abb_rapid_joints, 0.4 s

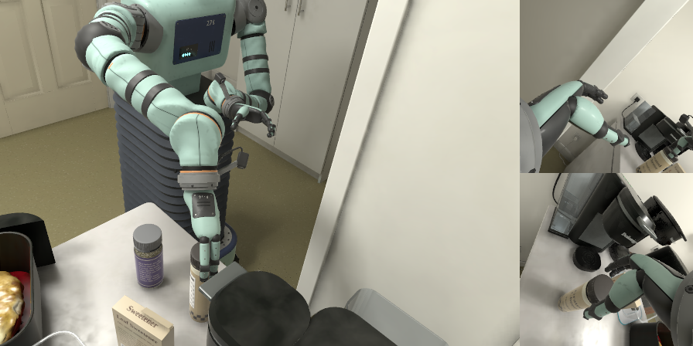R joints 98 63 -104 53 103 -62 71, 676 -465 1018, 0 1 -100, 81 -59 0, 73, tips 12 -4 104, 18 82 105, 3 82 105. L joints 38 -3 -56 105 -26 -83 172, 466 -143 1046, 66 -75 0, -75 -66 0, 74, tips 12 4 105, 18 -83 105, 3 -82 105. Torso joints 251. Camera 999 -772 1526, -49 64 -59, 73 68 12
T_ROB_R: MoveAbsJ [98.0,63.3,-104.0,52.9,103.1,-61.7,70.6], vmax, fine, tool0;
T_ROB_R: g_MoveTo 73.5;
T_ROB_R: Set_thumb [12.4,-3.9,104.3];
T_ROB_R: Set_index [17.9,82.1,105.4];
T_ROB_R: Set_middle [3.3,82.2,105.0];
T_ROB_L: MoveAbsJ [38.1,-2.6,-55.9,105.4,-26.1,-83.4,172.2], vmax, fine, tool0;
T_ROB_L: g_MoveTo 74.1;
T_ROB_L: Set_thumb [12.4,4.1,104.6];
T_ROB_L: Set_index [17.7,-82.7,105.4];
T_ROB_L: Set_middle [3.5,-82.5,105.5];
Set_torso [251.3];

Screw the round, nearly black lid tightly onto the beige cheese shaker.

T_ROB_R: MoveAbsJ [102.1,65.8,-102.5,55.0,104.9,-67.5,70.9], vmax, fine, tool0;
T_ROB_R: g_MoveTo 74.1;
T_ROB_R: Set_thumb [12.6,-4.0,104.2];
T_ROB_R: Set_index [17.9,82.3,105.3];
T_ROB_R: Set_middle [3.4,82.4,105.0];
T_ROB_L: MoveAbsJ [38.1,-2.6,-56.0,105.5,-26.1,-83.4,172.1], vmax, fine, tool0;
T_ROB_L: g_MoveTo 74.5;
T_ROB_L: Set_thumb [12.5,3.9,104.7];
T_ROB_L: Set_index [17.7,-83.2,105.1];
T_ROB_L: Set_middle [3.5,-82.7,105.4];
